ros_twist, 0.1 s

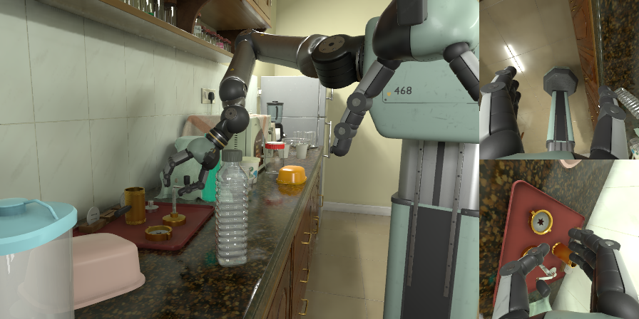R 356 -545 980, 51 -44 -74, 62 -41 67, 31, tips 0 -25 144, 23 23 146, 0 23 146, -23 23 146. L 586 63 1151, 0 0 -100, 0 -100 0, 126, tips 0 76 145, 23 -74 147, 0 -74 147, -23 -74 147. Base. Camera 964 137 1191, -78 -60 -16, -61 79 1

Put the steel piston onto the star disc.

right_twist: {linear: {x: -0.083, y: -0.181, z: 0.119}, angular: {x: 0.29, y: 0.60, z: 0.34}}
right_gripper: {position: 0.031}
right_thumb: {thumb_x: 0.000, thumb_y: 0.000, thumb_z: 0.000}
right_index: {index_x: 0.000, index_y: 0.000, index_z: 0.000}
right_middle: {middle_x: 0.000, middle_y: 0.000, middle_z: 0.000}
right_ring: {ring_x: 0.000, ring_y: 0.000, ring_z: 0.000}
left_twist: {linear: {x: -0.001, y: 0.004, z: 0.001}, angular: {x: 0.00, y: 0.00, z: 0.00}}
left_gripper: {position: 0.126}
left_thumb: {thumb_x: 0.000, thumb_y: 0.000, thumb_z: 0.000}
left_index: {index_x: 0.000, index_y: 0.000, index_z: 0.000}
left_middle: {middle_x: 0.000, middle_y: 0.000, middle_z: 0.000}
left_ring: {ring_x: 0.000, ring_y: 0.000, ring_z: 0.000}
cmd_vel: {linear: {x: 0.000, y: 0.000}, angular: {z: 0.00}}
